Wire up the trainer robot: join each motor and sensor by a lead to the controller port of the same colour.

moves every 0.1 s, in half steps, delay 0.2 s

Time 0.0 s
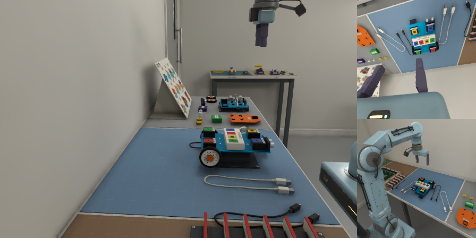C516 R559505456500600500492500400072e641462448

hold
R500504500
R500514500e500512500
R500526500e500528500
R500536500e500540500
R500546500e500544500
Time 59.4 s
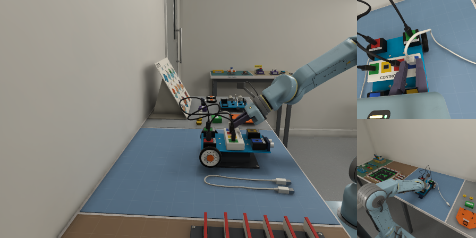C516 R541568465419558507508500600019e655501452

R508486500
R513472498
R518460498
R520456499501500499500
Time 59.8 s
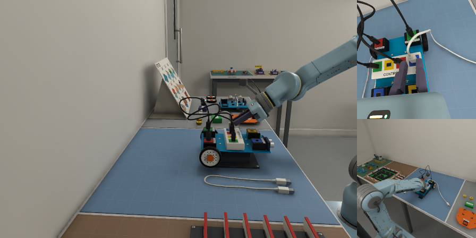C516 R543565465419558506508500600019e658501450

R520448499
R521436498
R518436498
R516452498
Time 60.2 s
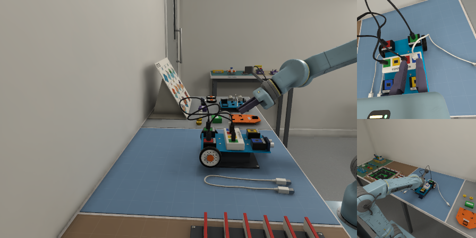C516 R547554465419558507508500600019e665502444

R508472500
R503488500
hold
R500500500
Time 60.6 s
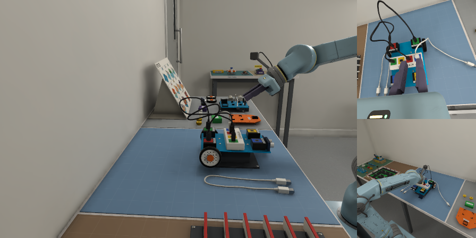C516 R550544464419558507508500600019e670502440

hold
B500504500
B500514500
B500529500
B500542500
B500551500
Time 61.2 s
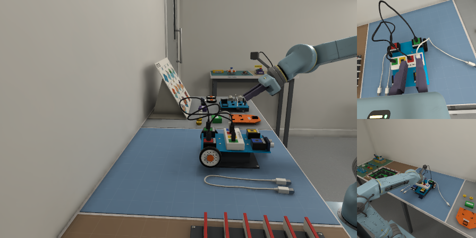C516 R550544461419558506508500600019e670502434

B501555500
B501554500
B500547500
B500536500
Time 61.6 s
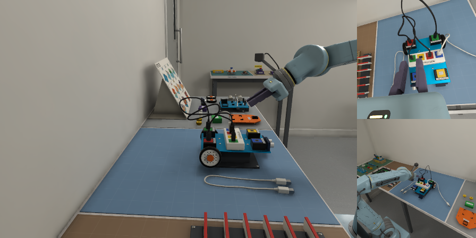C516 R548544441419558507508500600019e668502417

B500523500
hold
hold
R500500503499500499507 B500500500
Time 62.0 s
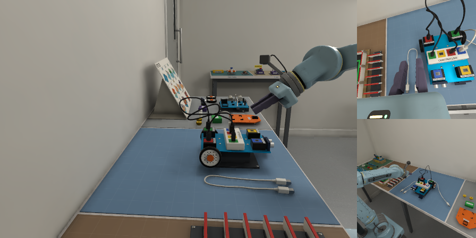C516 R546544424419558507508500600019e667502400

R501506496500500494500
R505512494500500486500
R508518497498500476500
R510522493498500470500
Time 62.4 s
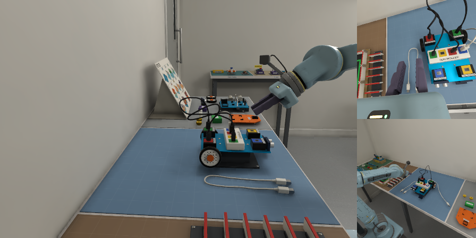C516 R546545424420560506508500600026e666502400

R511524491498502468500
R513526493496502466500
R514526494496502463500
R514524494496500463500
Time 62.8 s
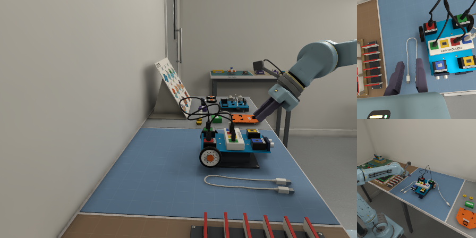C516 R549549422434575506508500600026e662502399

R513524493495500465500
R514526491496502463500
R514526491498502465500
R514524491496500466500
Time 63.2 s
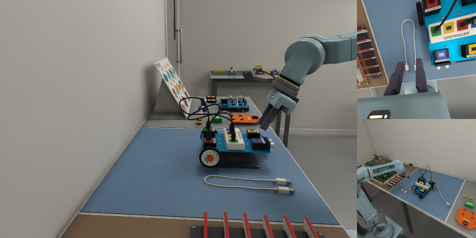C516 R552555421456590503509501600026e654501402

R515524492495500465500
R515524492496500463500
R514524491498502465500
R514524491498502465500
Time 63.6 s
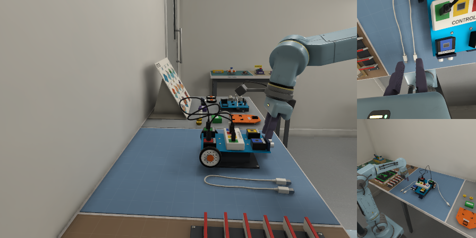C516 R556561419486599500509501600026e643501408

R514524491496500463500
R514524491496500466500
R515524490496502466500
R515526490496502463500
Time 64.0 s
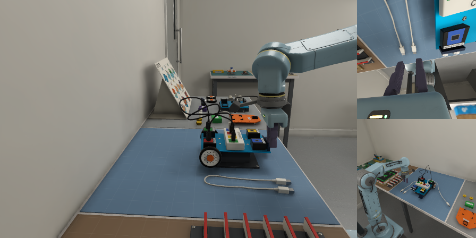C516 R559566417512599498510501599026e632503412

R514528494496500463500
R515528492496500466500
R513526493496500469500
R511526494498500470500
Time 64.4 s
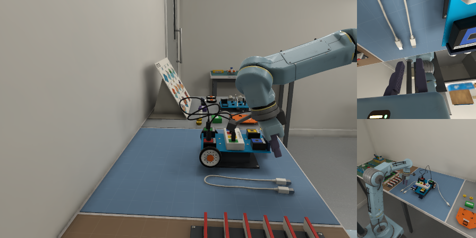C516 R562571415536593496511500599026e624505416

R508522497498502479500
R506512497498502487500
R503506500498500493500
R500504500
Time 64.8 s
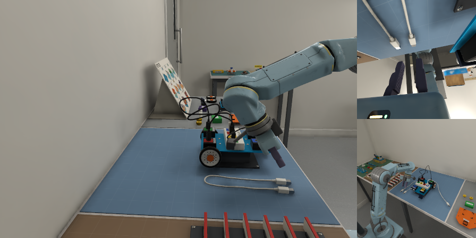C516 R564577414555583493512500599026e614509419

hold
hold
hold
R503514503
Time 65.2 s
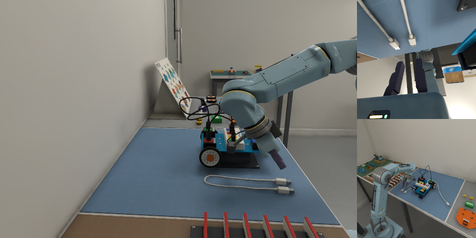C516 R565578414557582493512501599026e613509419

R504528504
R506540505501502499500
R507546504
R506542503500500500500
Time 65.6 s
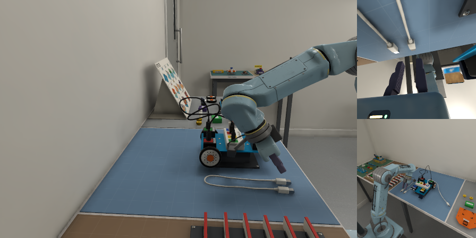C516 R565583414557582493512500599026e612509419

R504532501
R503522500
R501512501
R501506501
